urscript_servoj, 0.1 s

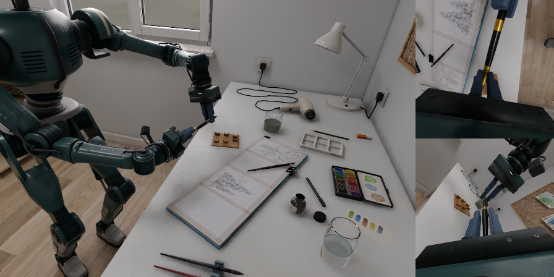R joints 40 -12 -24 46 -81 62 -164, 535 179 899, 4 100 0, 33 -2 94, 19. L joints 58 51 -54 95 -118 87 -56, 539 300 903, 28 -1 -96, -96 3 -28, 11. Torso joints 378. Base. Camera 1007 -449 1368, -45 72 -53, 83 55 3
servoj([0.6987, -0.2084, -0.4273, 0.8028, -1.4165, 1.0842, -2.8606]) # right
rq_move(212) # right
servoj([1.0101, 0.8942, -0.9483, 1.6626, -2.0551, 1.5263, -0.9814]) # left
rq_move(229) # left
set_torso([0.378])
set_base([0.000, 0.000, 0.0000])

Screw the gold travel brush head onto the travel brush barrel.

servoj([0.6989, -0.2068, -0.4306, 0.8065, -1.4194, 1.0820, -2.8476]) # right
rq_move(255) # right
rq_move(255) # left
